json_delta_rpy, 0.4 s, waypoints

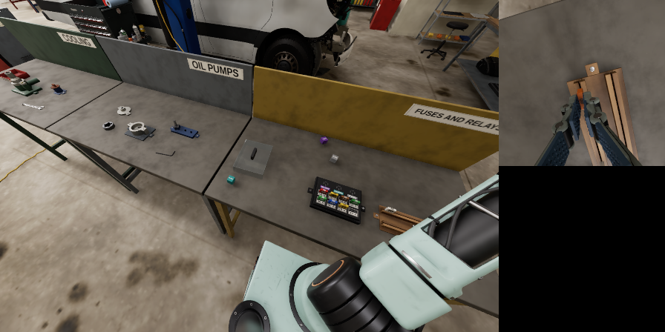R 443 -436 71, 0 0 -100, -100 -1 0, 8. Base. Camera -13 164 677, 53 23 -81, 40 -92 0

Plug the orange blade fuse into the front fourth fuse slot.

{"arm": {"position": {"x": -5.5, "y": 28.7, "z": 30.6}, "rotation": {"roll": 0.4, "pitch": 0.1, "yaw": -0.3}, "grip": 0.00}, "base": {"forward": 0.2, "left": -0.2, "turn_left": 0.1}}
